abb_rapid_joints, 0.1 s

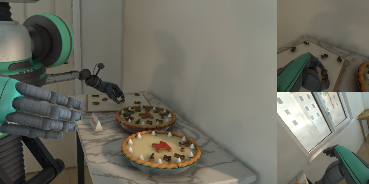R joints -10 43 42 134 -96 61 -124, 420 -284 327, 35 85 -39, 93 -35 7, 96, tips 15 -12 123, 21 106 124, 4 106 125, -13 107 122, -28 104 102. L joints -48 0 69 118 69 -41 32, 137 612 46, 69 -12 -72, -16 -99 1, 19, tips 15 -23 124, 15 -72 125, 7 -44 68, -10 -41 61, -21 -40 55. Torso joints 307. Base. Camera 704 -654 473, -34 90 -27, 93 36 3
T_ROB_R: MoveAbsJ [-10.0,42.8,41.5,133.9,-95.6,61.3,-123.7], vmax, fine, tool0;
T_ROB_R: g_MoveTo 96.0;
T_ROB_R: Set_thumb [14.9,-12.0,123.1];
T_ROB_R: Set_index [21.1,105.6,124.2];
T_ROB_R: Set_middle [3.9,106.3,125.3];
T_ROB_R: Set_ring [-12.5,106.7,121.6];
T_ROB_R: Set_little [-28.1,104.4,102.2];
T_ROB_L: MoveAbsJ [-48.3,0.4,69.1,118.4,69.1,-41.3,32.0], vmax, fine, tool0;
T_ROB_L: g_MoveTo 19.4;
T_ROB_L: Set_thumb [15.3,-23.3,124.3];
T_ROB_L: Set_index [15.0,-71.7,125.1];
T_ROB_L: Set_middle [6.5,-43.7,68.5];
T_ROB_L: Set_ring [-9.6,-40.8,61.1];
T_ROB_L: Set_little [-21.2,-40.1,55.1];
Set_torso [306.7];
Set_base [0.0,0.0,0.0];

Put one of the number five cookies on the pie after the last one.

T_ROB_R: MoveAbsJ [-9.9,42.9,41.5,133.9,-95.6,61.3,-123.6], vmax, fine, tool0;
T_ROB_L: MoveAbsJ [-43.3,-5.2,67.0,127.8,38.4,-43.7,61.8], vmax, fine, tool0;
T_ROB_L: g_MoveTo 4.6;
T_ROB_L: Set_thumb [16.2,-27.9,122.7];
T_ROB_L: Set_index [15.9,-66.1,123.8];
T_ROB_L: Set_middle [6.5,-43.7,69.0];
T_ROB_L: Set_ring [-9.8,-41.0,61.1];
T_ROB_L: Set_little [-20.9,-40.1,55.0];
Set_base [0.0,-0.1,0.0];
